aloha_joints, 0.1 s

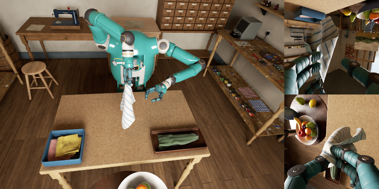R joints 149 39 -122 76 -49 64 38, 555 -39 412, 43 3 -90, -88 -20 -43, 0, tips 0 -5 143, 12 6 145, -12 7 145. L joints 44 73 -50 129 -13 -18 -4, 485 102 234, 70 -71 -10, 71 70 0, 35, tips 0 27 146, 12 -25 147, -12 -26 147. Torso joints 483. Base. Camera 1248 -50 1000, -72 9 -69, 6 100 7
[0.768, 1.268, -0.872, 2.258, -0.233, -0.319, -0.069, 0.28, 0.000, 0.027, 0.146, 0.012, -0.025, 0.147, -0.012, -0.026, 0.147, 2.596, 0.672, -2.137, 1.327, -0.860, 1.112, 0.666, 0.00, 0.000, -0.005, 0.143, 0.012, 0.006, 0.145, -0.012, 0.007, 0.145, 0.483, 0.000, 0.000, 0.000]

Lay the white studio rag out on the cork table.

[0.802, 1.258, -0.896, 2.261, -0.215, -0.342, -0.079, 0.28, 0.000, 0.027, 0.146, 0.012, -0.026, 0.147, -0.012, -0.027, 0.147, 2.601, 0.668, -2.149, 1.326, -0.847, 1.099, 0.748, 0.00, 0.000, 0.010, 0.135, 0.012, -0.005, 0.140, -0.012, -0.006, 0.139, 0.483, 0.000, 0.000, 0.000]
